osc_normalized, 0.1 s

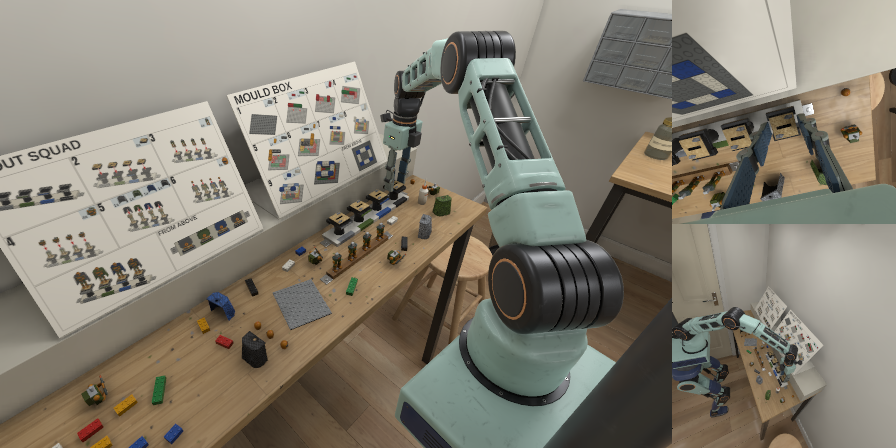R 569 -352 73, 1 1 -100, 10 -100 -1, 48. Base. Camera -35 394 635, 60 -51 -61, -64 -77 1

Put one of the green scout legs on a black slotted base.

[0.000, 0.000, 0.021, 0.000, 0.000, 0.000, 0.31, 0.000, 0.000, 0.000]
